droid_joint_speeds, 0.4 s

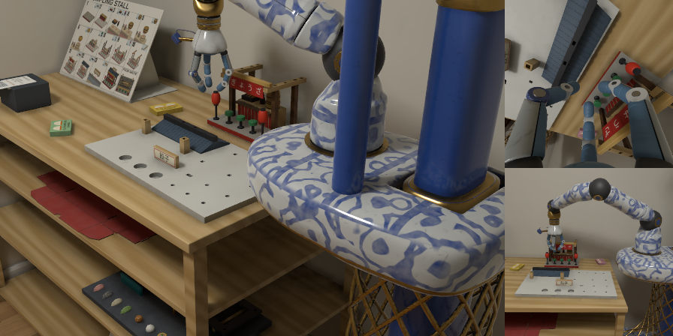R joints -26 61 -64 86 57 68 44, 581 -106 149, 0 -1 -100, -2 -100 1, 34, tips 0 -25 146, 21 13 146, -22 12 146. Torso joints 591. Base. Camera -598 903 647, 64 -64 -43, -70 -72 1

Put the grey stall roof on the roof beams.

[-0.12, 0.27, 0.17, -0.07, 0.21, -0.19, 0.18, 0.76, 0.000, 0.000, 0.000, 0.000, 0.000, 0.000, 0.000, 0.000, 0.000, -0.001, 0.000, 0.000, 0.000]
